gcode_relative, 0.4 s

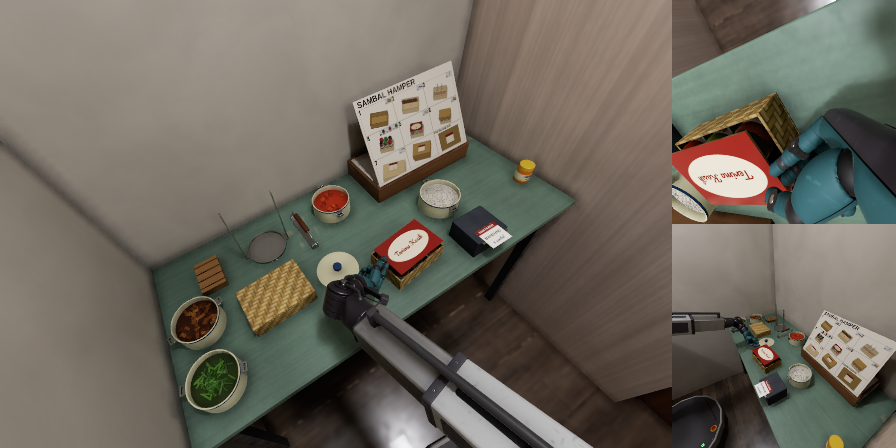R 677 -243 97, 23 -97 -4, -5 2 -100, 9, tips 15 35 122, 23 59 122, 6 60 123, -9 30 75, -18 32 65. Base. Camera 405 125 847, 49 -40 -77, -72 -68 -11

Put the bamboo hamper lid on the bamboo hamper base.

G91 G1 X3.3 Y13.5 Z27.3 A0.9 B-0.6 C-1.5 S25.8
M100 (thumb) 0.1 -9.5 0.0
M100 (index) 0.2 10.5 1.3
M100 (middle) 0.0 9.7 0.0
M100 (little) -0.1 1.0 0.4
